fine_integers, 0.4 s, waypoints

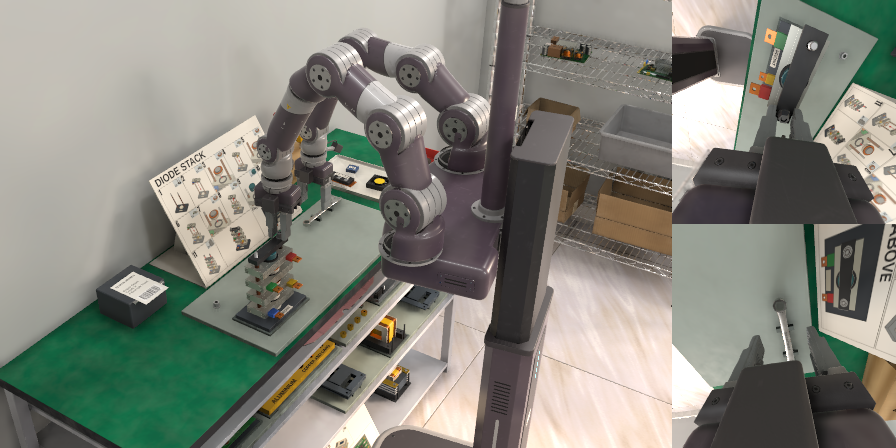R 475 -256 77, 0 0 -100, 98 -19 0, 63. L 405 94 212, 0 0 -100, 100 -3 0, 23. Base. Camera -354 1568 1324, 32 -77 -55, -92 -39 0
47521,-25621,7740,-24249,-19962,-76,6284,40541,9405,21167,-22500,-21910,22,2293,0,0,0

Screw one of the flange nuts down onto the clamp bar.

47523,-25608,7742,-24246,-19959,-77,6284,40561,9432,21147,-16494,-26691,67,2293,-2,-3,2
